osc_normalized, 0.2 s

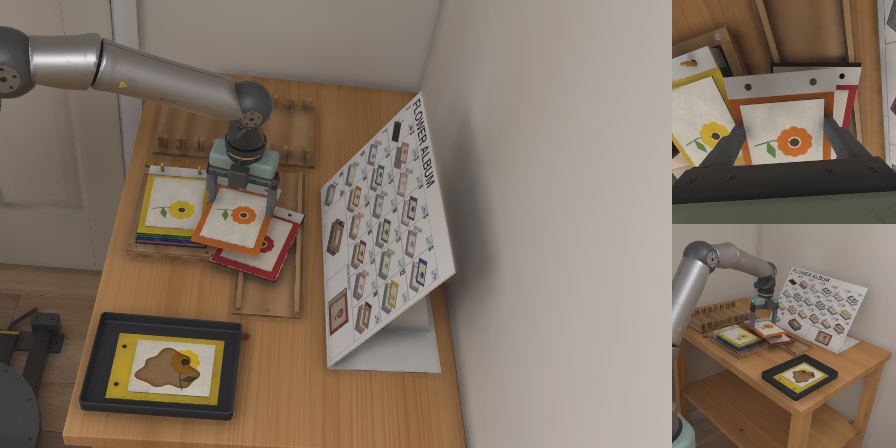R 608 165 70, -1 0 -100, 98 -20 -1, 95. Camera 633 -842 1093, 10 69 -72, 99 -1 13

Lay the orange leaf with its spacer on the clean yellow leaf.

[-0.271, 0.054, 0.009, -0.008, -0.015, 0.120, -0.57]
